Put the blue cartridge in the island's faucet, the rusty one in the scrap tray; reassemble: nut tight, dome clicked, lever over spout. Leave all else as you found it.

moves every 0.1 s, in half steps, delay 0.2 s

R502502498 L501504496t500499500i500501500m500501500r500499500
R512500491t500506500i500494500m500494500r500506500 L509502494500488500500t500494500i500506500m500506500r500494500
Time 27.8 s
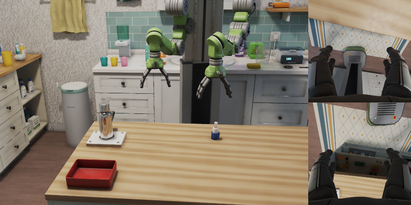C520 R501621650500600500600500507126t518426647i518574647m482574647r482426647e533584714 L572621604500600500400500492126t518574647i518426647m482426647r482574647e606574670

R527494482500498500500t500512500i500489500m500489500r500511500 L523498491500470500500t500488500i500512500m500512500r500488500
R548486467t500511500i500489500m500489500r500511500e502482498 L544494486500444500500t500489500i500512500m500512500r500488500
R569478452500496500500t500509499i500490499m500490499r500510499 L561490480500422500500t500491500i500511500m500511500r500489500
R585474442500496500500t500506500i500489500m500489500r500511500 L573488478502406500500t500494500i500511500m500511500r500489500
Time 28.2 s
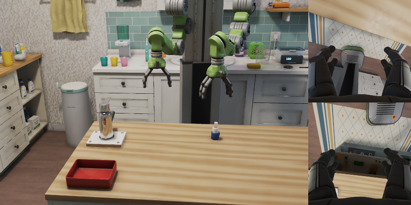C520 R507619647500600500600500508111t518437647i518563647m482563647r482437647e533583713 L577620603500600499404500471110t518563647i518437647m482437647r482563647e608574670

R593472438500494500500t500505500i500489500m500489500r500511500 L579486476502398500500t500495500i500511500m500511500r500489500
R596470435500494500500t500506500i500488500m500488500r500512500 L578484474500396500500t500495500i500511500m500511500r500489500
R596470433500494498500t500507500i500489500m500489500r500511500 L578486474500396500500t500493500i500511500m500511500r500489500
R594470436500496498500t500508500i500489500m500489500r500511500 L576486475500396500500t500492500i500511500m500511500r500489500
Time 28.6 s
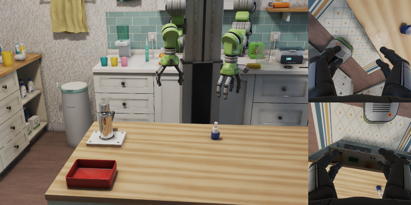C520 R525613635499600500599501512090t518444647i518551647m482551647r482449647e534578704 L593616599500600500447500415090t518556647i518450647m482450647r482550647e615575668

R594470436500496498500t500508500i500488500m500488500r500512500 L576486475502396500500t500491500i500512500m500512500r500488500
R587472442500496498500t500508500i500488500m500488500r500512500 L579486476502396500500t500491500i500511500m500511500r500489500
R575478448498496498500t500509500i500495500m500495500r500505500 L579486476502396500500t500491500i500505500m500505500r500495500
R558484458498496498500t500509500i500495500m500495500r500505500 L578486474500398500500t500492500i500504500m500504500r500496500
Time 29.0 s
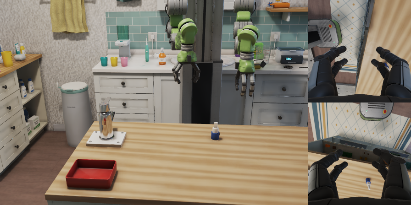C520 R545606623499600501599501515066t518454647i518537647m482537647r482463647e538571692 L609612595500600500521500402066t518545647i518463647m482463647r482537647e623574664

R542488470t500511500 L578486474500396498500i500501500m500501500r500499500
R524494480500498498500t500506499i500488498m500488498r500512498 L576486475502396500500t500486497i500523494m500523494r500477494
Rt500523494i500464487m500464487r500536487 L576486475502396500500t500498500i500501500m500501500r500499500
Rt500502500i500501500m500501500r500499500 L572486476500404500500t500492499i500508498m500508498r500492498
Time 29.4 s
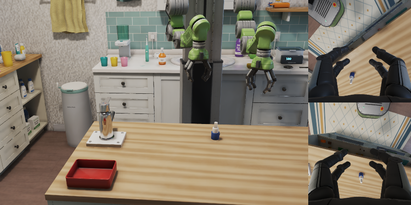C520 R554603616500600500599500517048t518466647i518531647m482531647r482469647e541568685 L626608590499600500583500444048t518535646i518470646m482470646r482530646e630573660

L565488477500414498500t500502501i500489502m500489502r500511502
L551492480500430500500i500493501m500493501r500507501
Rt500497501 L537496483500450500500
L522502489500470500500
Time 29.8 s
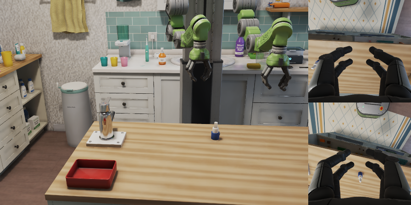C520 R554603616500600500598500517043t518469646i518529646m482529646r482471646e541569685 L639604587500600500600500504046t518532646i518470646m482470646r482530646e637570657

hold
hold
hold
hold
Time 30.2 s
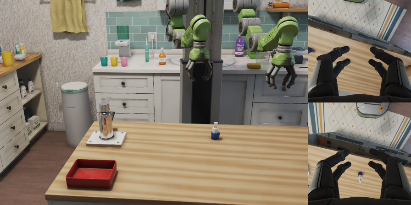C520 R554603616500600500598500517046t518469647i518531646m482531646r482469646e541569685 L642604586499600500598501518049t518533647i518468647m482468647r482533647e638570656

L500506492
R501504496 L500508490
R501506494 L499510488
hold
L500508492
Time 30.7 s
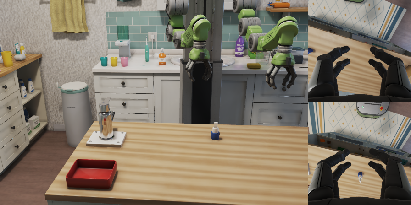C520 R554603616500600500598500517047t518469647i518531646m482531646r482469646e541569685 L642604586499600500599501517049t518533647i518467647m482467647r482533647e638569656

hold
hold
R520504506 L522504507502498500500
R542504515500498500500 L546504522502496500500
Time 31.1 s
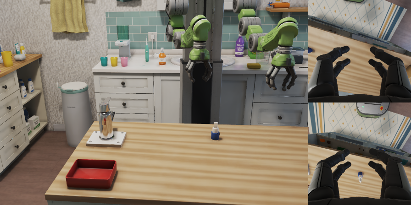C520 R554603616500600500598500517047t518469647i518531646m482531646r482469646e541569685 L642604585500600500599501517049t518533647i518467647m482467647r482533647e638570656

R572504529500494500500 L577506542500494500500
R593502541500492500500 L599504558500494500500
R607502546500492500500 L611502567500494500500
R609502545500492500500 L613502567502492500500
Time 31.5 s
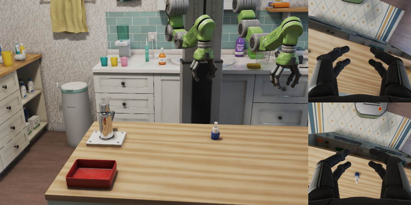C520 R565603621500600500598500520047t518469647i518531646m482531646r482469646e545569688 L654604592500600500598500520049t518533647i518467647m482467647r482533647e645570663

R597504542502494500500 L604504561502492498500
R581504533502494500500 L589504552502494498500
R561504523 L568502538502496500500
R542504515502496498500 L546502524502496500500
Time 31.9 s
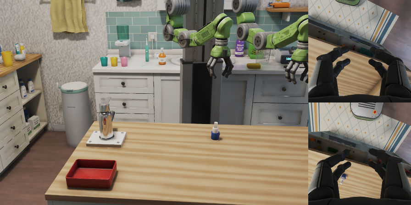C520 R587603631499600500597501525047t518469647i518531646m482531646r482469646e552569691 L676604607500600499597500525049t518533647i518467647m482467647r482533647e653570674

R522504507 L523504511
hold
hold
hold
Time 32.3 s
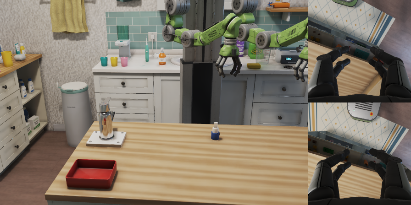C520 R595603634499600500596501527047t518469647i518531646m482531646r482469646e554569691 L685604613500600500596500527049t518533647i518467647m482467647r482533647e656570676

hold
hold
L500502498
hold
hold
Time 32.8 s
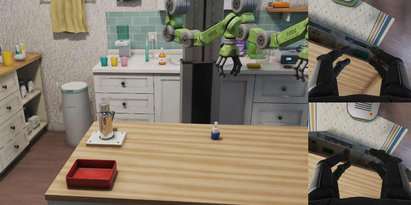C520 R594603634500600500596500527047t518469647i518531646m482531646r482469646e554569691 L685604613500600500596500527049t518533647i518467647m482467647r482533647e655569676

hold
B501499499
B505494497
B511488493
R494504493 L496504493 B516481489
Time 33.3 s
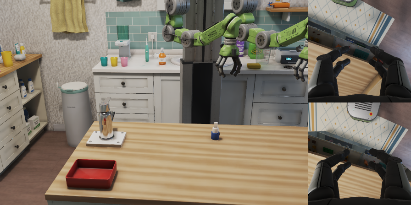C520 R594603634500600500596500527047t518469647i518531646m482531646r482469646e553569690 L684603612500600500596500527049t518533647i518467647m482467647r482533647e654569675

B521475486
B527468483
B532463480
B535459477
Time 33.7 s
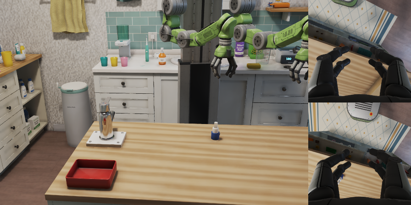C520 R585603627500600500597500524047t518469647i518531646m482531646r482469646e545569685 L674603603500600500597500525049t518533647i518467647m482467647r482533647e647569667

B538455475
B541451473
B543448471
B545446469
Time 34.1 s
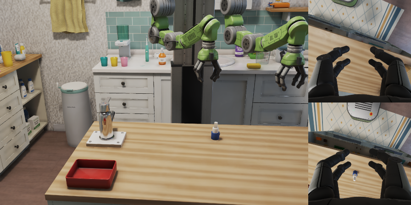C520 R557603609500600500599500517047t518469647i518531646m482531646r482469646e519569668 L645603579500600500599500517049t518533647i518467647m482467647r482533647e619569642

B546444469
B546444469
B548445469
B547446470
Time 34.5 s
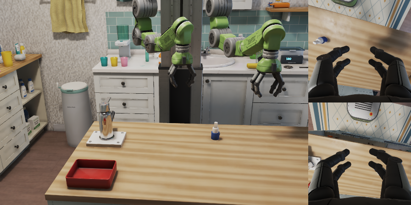C520 R523603591500600501600500508047t518469647i518531646m482531646r482469646e491569655 L608604553500600500600500508049t518533647i518467647m482467647r482533647e587569620

B544448471
B540450472
B537454474
B535458477
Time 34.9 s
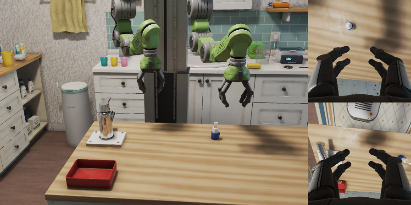C520 R493603578500600501600500500047t518469647i518531646m482531646r482469646e469569646 L574604533500600500600500500049t518533647i518467647m482467647r482533647e563569604

B531463479
L504502501500500500500 B527468482
B522474485
L503498505 B517480489
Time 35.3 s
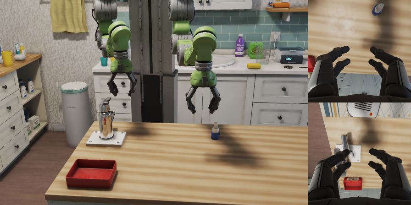C520 R461603568500600501600500492047t518469647i518531646m482531646r482469646e441569637 L538604517501600500600500493049t518533647i518467647m482467647r482533647e531569588

B511487493
B506493496
hold
hold
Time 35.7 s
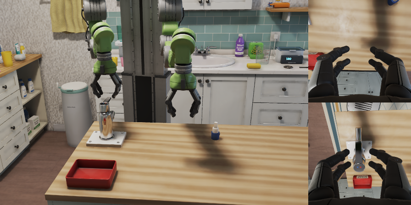C520 R448603565500600501599500489047t518469647i518531646m482531646r482469646e433569635 L524603511501600500599499490049t518533647i518467647m482467647r482533647e522569583

hold
hold
hold
hold
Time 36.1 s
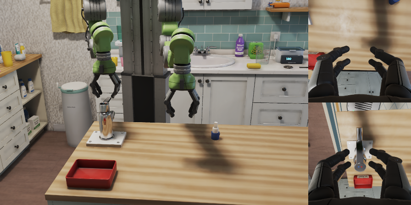C520 R449603565500600501599500489047t518469647i518531646m482531646r482469646e433569635 L525604512500600500599500490049t518533647i518467647m482467647r482533647e522569583

hold
hold
R498498484
R496498462
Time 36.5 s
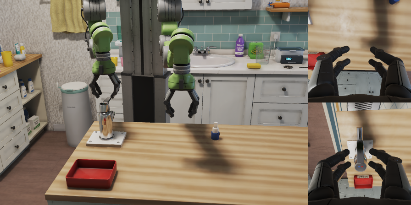C520 R449603565500600501599500489047t518469647i518531646m482531646r482469646e433569635 L525604511500600500599500490049t518533647i518467647m482467647r482533647e522569583

R495502448e504486454
R495510448498498500500e503486458
R496526462e501496475
R496542482t500503500i500497500m500497500r500503500e498512492
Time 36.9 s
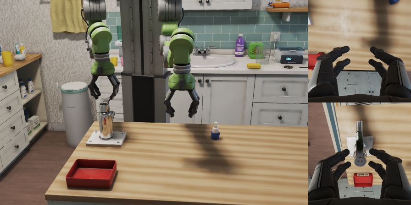C520 R448603556500600501599500490047t518469647i518531646m482531646r482469646e433566626 L525604511500600500599500490049t518533647i518467647m482467647r482533647e522569583

R497544497t500509500i500492500m500492500r500508500e498520502
R498538502t500512500i500488500m500488500r500512500
R500522502t500511500i500488500m500488500r500512500
Rt500513495i500482494m500482494r500518494
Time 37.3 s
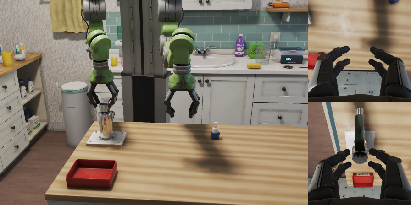C520 R447611552500600500600500490036t518474647i518527647m482527647r482473647e433569625 L525604511500600500599500490049t518533647i518467647m482467647r482533647e522569583

Rt500527486i500462479m500463479r500537479
Rt500536478i500452466m500454468r500545468
Rt499534480i500454469m500459473r500540473
Rt498537476i500450463m500456468r500544468
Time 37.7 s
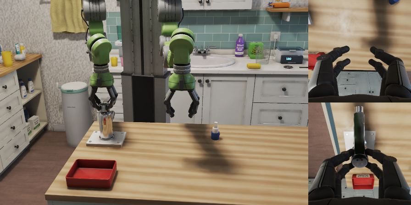C520 R448613552500600500600500490023t519481646i518520646m482517645r482484644e433570625 L525604511500600500599500490049t518533647i518467647m482467647r482533647e522569583

R499496504t498533480i500454469m500461474r500539474
R499488504t498536477i500450463m500456468r500543469
R499476504t498540473i500446456m500452461r500547462
R499464504t498543468i500443448m500449454r500550455
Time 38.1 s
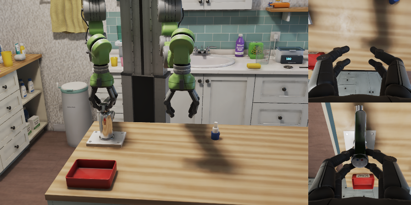C520 R448613552500600500600500490021t520482645i518520645m482515644r482486644e433570625 L525604511500600500599500490049t518533647i518467647m482467647r482533647e522569583

R499460504
R499460504i500443449
R499462506t497542469m500451455r500549456
R499476504
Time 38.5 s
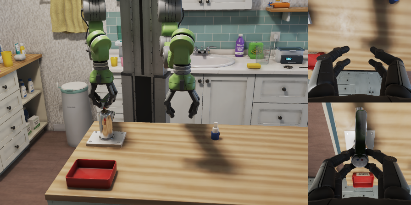C520 R448608552500600500600500490021t521483645i518520645m482514644r482487644e433566625 L525604511500600501599500490049t518533647i518467647m482467647r482533647e522569583

Rt497539474i501446456m501454462r501545463
Rt497534479i501450464m501459470r501540471
Rt497531482i501454469m501463475r501536476
Ri501454469m501463475r501536476
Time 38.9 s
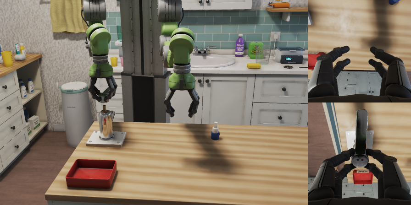C520 R447603552500600500600500490021t521483644i518520645m482513644r482487644e433564625 L525604512500600500599500490049t518533647i518467647m482467647r482533647e522569583

Rt497532482i501452468m501463475r501536476
R499500506
R500498508i501452467m501463475r501536476
R500498508i501452467m501463475r501536476
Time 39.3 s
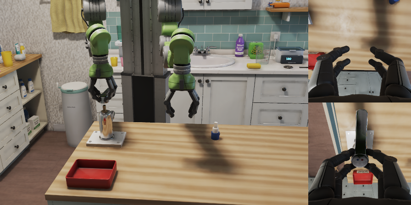C520 R448603552500600500600500490022t521483645i518520645m482513644r482487644e433564625 L525604511500600500599500490049t518533647i518467647m482467647r482533647e522569583

Ri501452467m501463475r502536476
Ri501452467m502463475r502536476
R500500502i502452467m502463475r502536476
Ri502452467m502463475r502536476
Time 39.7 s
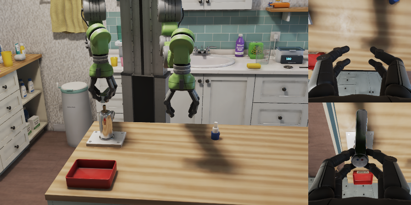C520 R448603553500600500600500490022t521483645i518520645m482513644r482487644e433564625 L525604511500600500599500490049t518533647i518467647m482467647r482533647e522569583

R511502504i502452467m502463475r502536476
R530504508t496532481i502452467m502463475r502536476
R556504512i502452467m502463475r502536476
R579506515498500498500i502452467m502463475r502536476e528498504
R594510518t497534479i502450463m502461472r502538473e533498503
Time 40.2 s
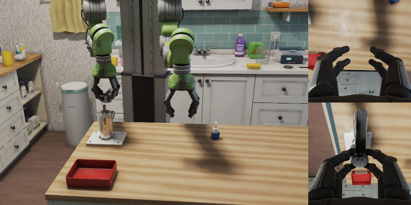C520 R454604554500600500600500490022t520482645i518520645m482514644r482487644e436565625 L525604511501600500599500490049t518533647i518467647m482467647r482533647e522569583

R599512519t497538475i502447457m502456466r502543468
R594524518t497541471i502444450m502453459r502547461
R584540516497500497500t497542469i502443448m502451456r502548458
R562564513i502443448m502451456r502548458
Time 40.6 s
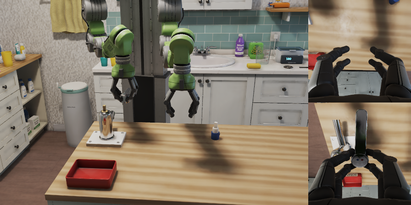C520 R474607557500600499600500490022t520483645i518520645m482513644r482487644e444566625 L525604511500600500599500490049t518533647i518467647m482467647r482533647e522569583

R537584508i502443448m502451456r502548458
R515596505i502443448m502451456r502548458
R503602503i502443448m502451456r502548458
R498600502i502443448m502451456r502548458
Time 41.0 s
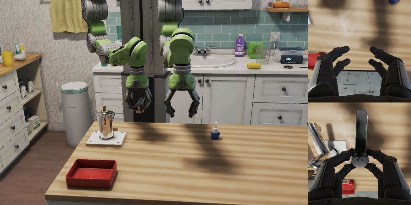C520 R484623559500600499600499490021t520483644i518520645m482514644r482487644e447576626 L525604511500600500599500490049t518533647i518467647m482467647r482533647e522569583

R497592503i502443448m502451456r502548458
R497576503i502443448m502451456r502548458
R497558503i502443448m502451456r502548458
R498542500i502443448m502451456r502548458
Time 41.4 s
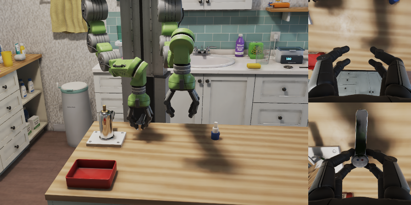C520 R484642559501600499600499490021t520483644i518520645m482514644r482487644e446584627 L525604511500600500599500490049t518533647i518467647m482467647r482533647e522569583

R498530500i502443448m502451456r502548458
R498522502t498524488i502463480m502470482r502529483
Rt500499500i500499500m500499500r500501500
Ri500501500m500501500r500499500
